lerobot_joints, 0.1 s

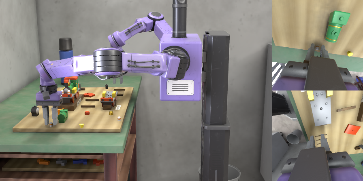R joints 142 60 45 136 -45 -91 -2, 359 -210 106, 0 0 -100, 100 4 0, 23. L joints 104 46 67 88 -52 -93 -22, 562 251 39, 0 0 -100, -100 -3 0, 23. Torso joints 706. Base. Camera 53 1684 526, 11 -96 -24, -99 -11 -2
{"right_j1.pos": 142.4, "right_j2.pos": 60.4, "right_j3.pos": 44.8, "right_j4.pos": 135.6, "right_j5.pos": -44.6, "right_j6.pos": -90.7, "right_j7.pos": -2.1, "right_grip.pos": 24, "left_j1.pos": 104.0, "left_j2.pos": 45.7, "left_j3.pos": 67.0, "left_j4.pos": 87.7, "left_j5.pos": -51.9, "left_j6.pos": -92.7, "left_j7.pos": -22.0, "left_grip.pos": 25, "t1.pos": 706.2, "forward.pos": 0.0, "left.pos": 0.0, "turn_left.pos": 0.0}

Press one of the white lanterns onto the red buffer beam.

{"right_j1.pos": 142.4, "right_j2.pos": 60.4, "right_j3.pos": 44.8, "right_j4.pos": 135.6, "right_j5.pos": -44.6, "right_j6.pos": -90.7, "right_j7.pos": -2.1, "right_grip.pos": 24, "left_j1.pos": 103.4, "left_j2.pos": 45.6, "left_j3.pos": 66.7, "left_j4.pos": 87.5, "left_j5.pos": -52.6, "left_j6.pos": -91.7, "left_j7.pos": -21.9, "left_grip.pos": 25, "t1.pos": 706.2, "forward.pos": 0.2, "left.pos": 0.0, "turn_left.pos": 0.0}
